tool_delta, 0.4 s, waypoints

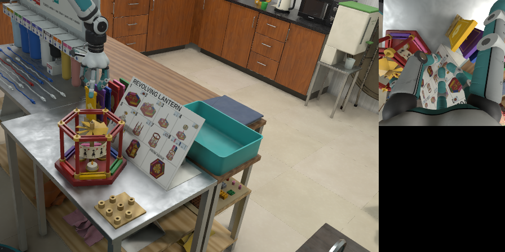R -286 673 1379, 1 100 -1, 93 0 37, 21, tips 0 -18 147, 109 -36 133, 11 15 147, -11 15 147, -112 -36 130. Base. Camera 1715, 7 50 86, 99 -14 0

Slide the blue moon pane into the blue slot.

R595562509500501456501t500500500i504499496m500500500r499501500l498500499 B500500500
